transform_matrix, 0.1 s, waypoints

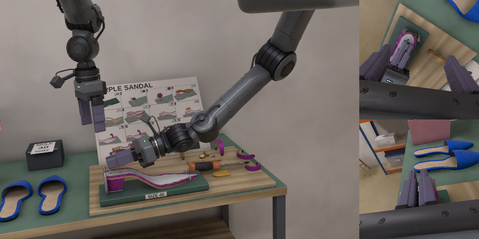R 519 96 119, 63 75 -21, 77 -64 0, 8. L 555 114 231, 0 0 -100, 94 -34 0, 94. Base. Camera -291 793 504, 60 -76 -25, -79 -61 -7
right matrix: 0.132 0.766 0.629 0.519 0.161 -0.642 0.749 0.096 0.978 0.003 -0.208 0.119; gripper: 0.008
left matrix: 0.342 0.940 0.002 0.555 0.940 -0.342 -0.001 0.114 -0.001 0.002 -1.000 0.231; gripper: 0.094
base: 0.000 0.000 0.000

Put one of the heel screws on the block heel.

right matrix: 0.133 0.766 0.629 0.517 0.162 -0.642 0.749 0.098 0.978 0.002 -0.209 0.113; gripper: 0.000
left matrix: 0.342 0.940 0.002 0.555 0.940 -0.342 -0.002 0.114 -0.001 0.002 -1.000 0.231
